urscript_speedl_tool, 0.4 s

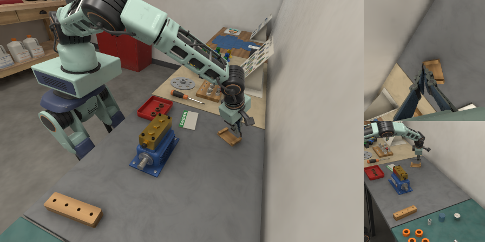R 275 471 536, 38 88 28, -70 47 -54, 3. Base. Camera 541, 7 64 76, 99 -10 0

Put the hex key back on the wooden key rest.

speedl(in_tool([-0.005, 0.028, 0.035, -0.15, -0.02, -0.01]), a=5)
rq_move(255)
set_base([0.000, 0.000, 0.000])
